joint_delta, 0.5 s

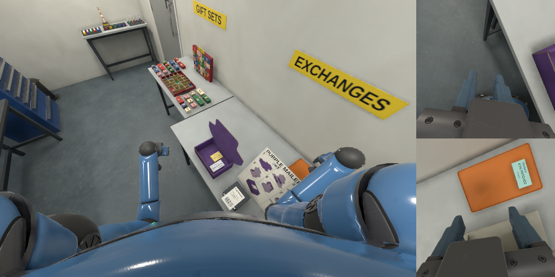R joints 56 5 125 -4 -108 14, 305 -573 290, 16 -35 -92, -95 -32 -4, 75. L joints 4 -2 111 4 -85 -9, 507 231 182, 41 -4 -91, -9 -100 0, 30. Torso joints 814. Base. Camera 100 -5 927, 55 -4 -84, -7 -100 0

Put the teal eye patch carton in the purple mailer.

R634608255518490337500 L499500500499500501500 B500500500
